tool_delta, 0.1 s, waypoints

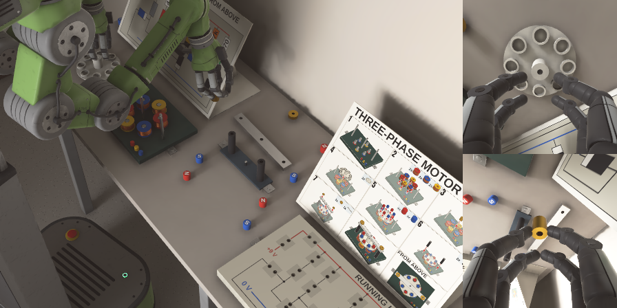R -24 1067 1144, 28 95 -12, 42 0 91, 16, tips 19 -16 147, 18 16 147, -18 8 143, -18 -8 143. L -384 1161 1420, 0 100 0, -4 0 100, 34, tips 19 25 146, 18 -25 146, -18 -26 146, -18 25 147. Base. Camera 2005, 0 75 66, 100 0 0

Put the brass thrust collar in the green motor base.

R568511478487500459485t500506498i500490497m500501501r500498501 L501499500500500500500t500500500i500501500m500501500r500499500 B499500500
